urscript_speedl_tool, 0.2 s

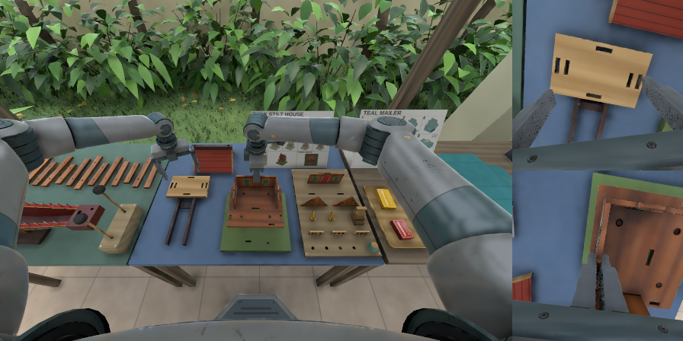R 2 611 465, 0 100 0, 0 0 -100, 5. L -330 648 526, 0 100 0, 94 0 34, 128. Base. Head 0 50. Camera 1549, 0 77 64, 100 0 0

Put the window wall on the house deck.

speedl(in_tool([0.001, 0.001, 0.035, 0.00, 0.00, 0.00]), a=5) # right
rq_move(255) # right
speedl(in_tool([0.000, 0.000, 0.000, 0.00, 0.00, 0.00]), a=5) # left
rq_move(0) # left
set_base([0.000, 0.000, 0.00])
set_head([0.00, 0.00])
